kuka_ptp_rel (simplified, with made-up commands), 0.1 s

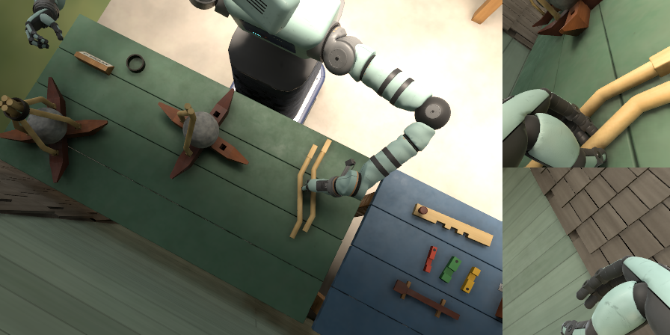R joints 95 122 -87 94 37 62 115, 511 -452 402, 31 94 11, 81 -32 48, 27, tips 13 20 105, 18 59 105, 3 59 105. L joints 62 102 -64 110 -63 48 108, 476 345 15, 0 0 -100, -44 90 0, 13, tips 12 -26 105, 18 -51 106, 3 -52 105. Torso joints 123. Base. Camera 715 244 1370, -15 -8 -99, -46 89 -1

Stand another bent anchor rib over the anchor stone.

L: PTP_REL {A1 0.32, A2 0.41, A3 0.29, A4 0.18, A5 0.02, A6 0.59, A7 0.12}
L: GRIP(0.3)
